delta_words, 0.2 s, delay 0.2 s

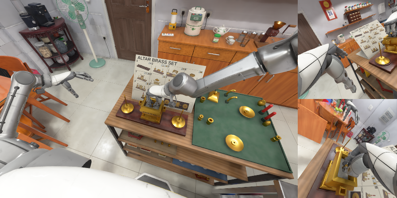R 21 520 386, -8 100 3, -87 -8 48, 1, tips 17 40 134, 26 58 136, 7 56 135, -11 47 60. L -373 479 473, 44 89 12, -55 38 -75, 104, tips 9 10 133, 25 -112 135, 6 -113 135, -11 -113 131. Base. Camera 656, 0 78 63, 100 0 0

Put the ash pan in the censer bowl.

R near 1 open 3t500499500i500501500m500501500r500499500 L right 0
